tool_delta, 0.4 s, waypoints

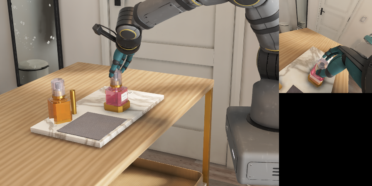R -72 349 1174, -41 89 18, 40 0 92, 43, tips 13 11 104, 20 67 105, 6 67 105. Camera 1298, -1 33 94, 100 2 0

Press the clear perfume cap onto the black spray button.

R503499445500501500513t499494500i500507500m500507500
